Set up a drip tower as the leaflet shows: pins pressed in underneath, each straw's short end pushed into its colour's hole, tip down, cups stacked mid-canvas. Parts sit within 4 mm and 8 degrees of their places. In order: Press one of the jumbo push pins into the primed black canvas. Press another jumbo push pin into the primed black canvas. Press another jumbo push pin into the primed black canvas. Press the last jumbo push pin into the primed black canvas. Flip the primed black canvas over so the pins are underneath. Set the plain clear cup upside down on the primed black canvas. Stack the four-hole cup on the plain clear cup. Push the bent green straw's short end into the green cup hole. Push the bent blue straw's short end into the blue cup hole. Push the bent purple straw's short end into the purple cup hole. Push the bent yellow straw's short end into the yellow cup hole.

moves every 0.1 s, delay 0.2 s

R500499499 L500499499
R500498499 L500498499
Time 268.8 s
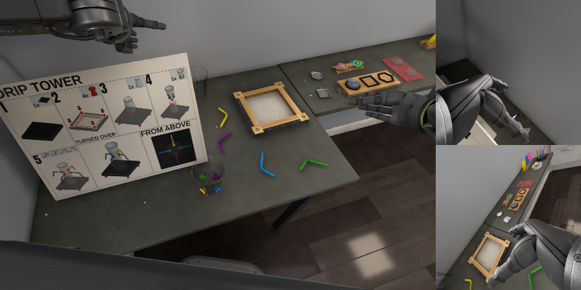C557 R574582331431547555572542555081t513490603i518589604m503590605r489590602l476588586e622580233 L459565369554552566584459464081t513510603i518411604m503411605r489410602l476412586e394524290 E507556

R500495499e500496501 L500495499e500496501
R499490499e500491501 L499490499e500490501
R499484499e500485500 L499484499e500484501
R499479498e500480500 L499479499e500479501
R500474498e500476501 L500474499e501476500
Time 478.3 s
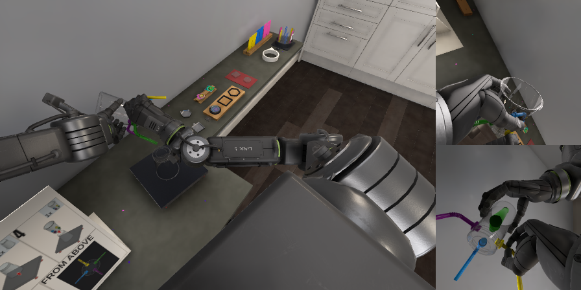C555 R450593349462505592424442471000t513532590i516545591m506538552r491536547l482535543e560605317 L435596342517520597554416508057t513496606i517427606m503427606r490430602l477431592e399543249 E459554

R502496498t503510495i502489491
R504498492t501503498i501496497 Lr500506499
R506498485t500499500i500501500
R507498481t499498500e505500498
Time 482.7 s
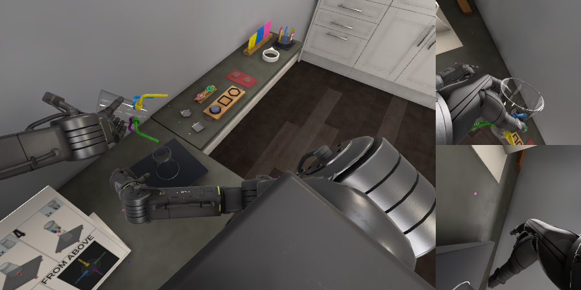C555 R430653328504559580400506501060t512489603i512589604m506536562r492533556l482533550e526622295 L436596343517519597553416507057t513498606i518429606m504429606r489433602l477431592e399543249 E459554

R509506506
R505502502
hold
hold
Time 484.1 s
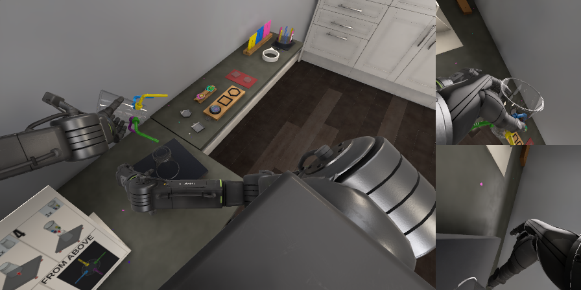C555 R432657333505562578400507500060t512489603i512589604m506536562r492533556l482533550e527621298 L436596343517519597553416507057t513498606i518429606m504429606r489433602l477431592e399543249 E459554

R507499503
R506499502
R504499501
hold
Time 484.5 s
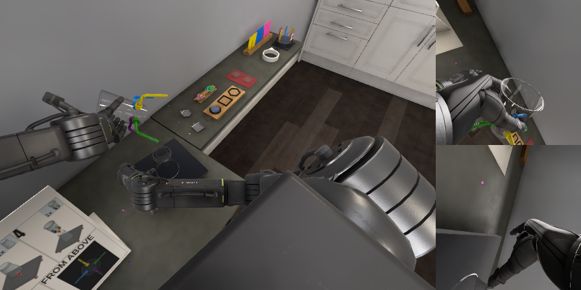C555 R433657333505562578400507500060t512489603i512589604m506536562r492533556l482533550e529621299 L436596343517519597553416507057t513498606i518429606m504429606r489433602l477431592e399543249 E459554

hold
hold
R494496496 Lt501468497i499519498m500509499r501504500
R488493492 Lt501478499i499514498m500506499r501503500
R483491489 Lt500483500i499511499m500505499
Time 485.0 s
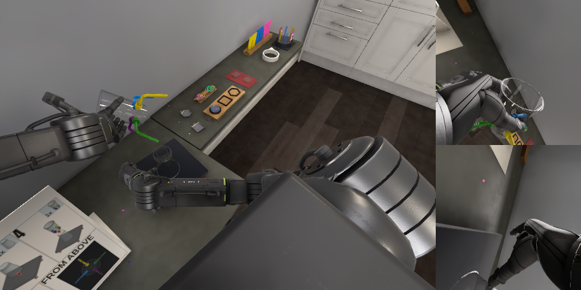C555 R434657334505562578400507500060t512489603i512589604m506536562r492533556l482533550e529621299 L436596343517519597553416507057t513498606i518429606m504429606r489433602l477431592e399543249 E459554

R484491488 L501500498500501501500t499487501i500509499m500504499r500502500
R494493487 L505503498502508508500t499489501i500507500
R507495486 L509507498504515515500t499490501i500506500m500503500
R518496483 L513509497506520521500t499491501r500501500
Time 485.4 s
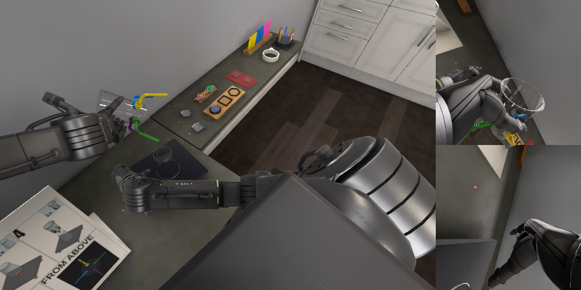C555 R429654331505562578400507500060t512489603i512589604m506536562r492533556l482533550e525621298 L436596343517519597554416507059t513500605i517429606m504429606r490433602l477431592e399543249 E459554

R524495481 L514510497507522522500t499492501m500502500
R526496479e523503496 L514510497507523523500t499493501
R527496479 L513510497506523522500i500506500
R526496478 L513510497506522523500t500493501i500505500
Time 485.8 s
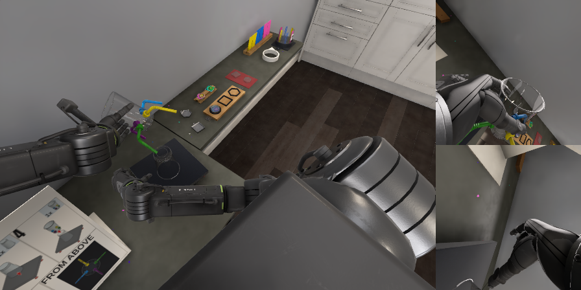C555 R433653325504562578400507500060t512489603i512589604m506536562r492533556l482533550e529622295 L440599342533519592570430489061t513502605i517428606m503428606r490432602l477431592e399543249 E459554

R527496478 L513510497506522522500t500493501
R527496478 L514510497506522522500
R527496478 L514510498506522522500
R527496479 L514509498507522523500
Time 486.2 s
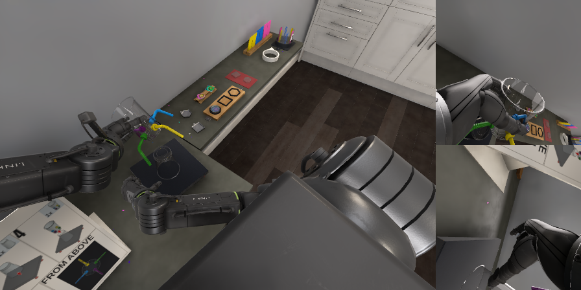C555 R443652318504562578400507500060t512489603i512589604m506536562r492533556l482533550e538623293 L445603341552524582580453463062t513502605i518428606m503428606r490432602l477431592e400545250 E459554

R526496479e523502486 L514509498507522523500t499494501
R523496481e521503480 L513512498506522522500
R520497483e519503475 L513516498505520520500
R517497486e516502476 L510522498504515515500
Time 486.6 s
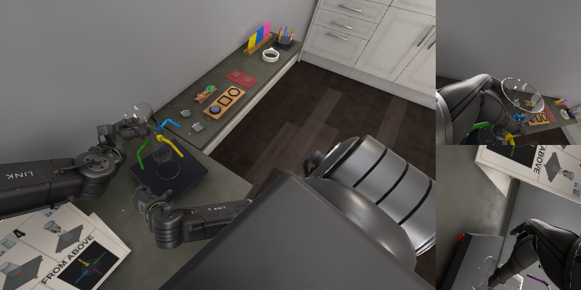C555 R452650310504562578400507500060t512489603i512589604m506536562r492533556l482533550e546624290 L450607340564535568576479439062t513503605i518428606m503428606r490432602l477431592e401545251 E459554

R514498489e513501480 L505525498
R508498493 L502519498501503503500
hold
L500502499
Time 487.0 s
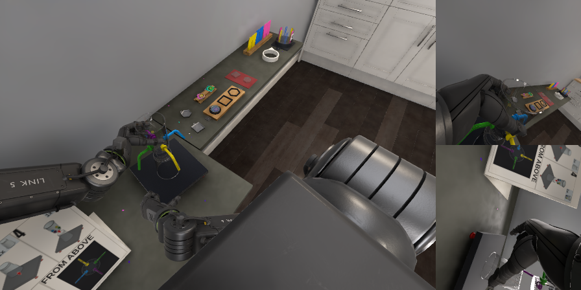C555 R458649305504562578400507500060t512489603i512589604m506536562r492533556l482533550e553624281 L454615340569545557565497424062t513503605i518429606m503429606r490432602l477431592e402549253 E459554

hold
R501500499
hold
hold
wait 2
